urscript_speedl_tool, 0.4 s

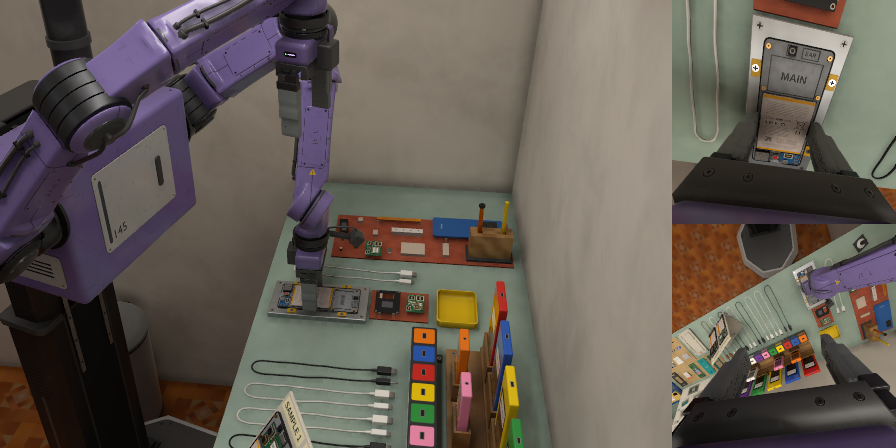R -43 462 972, 0 100 0, 39 0 92, 94. L -48 926 1119, 0 100 0, -12 0 -99, 67. Base. Camera 955, 0 56 83, 100 0 0

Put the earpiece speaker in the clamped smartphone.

speedl(in_tool([0.000, 0.000, 0.000, 0.00, 0.00, 0.00]), a=5) # right
rq_move(0) # right
speedl(in_tool([0.001, -0.003, -0.008, 0.00, -0.02, -0.04]), a=5) # left
rq_move(46) # left
set_base([0.000, 0.000, 0.000])
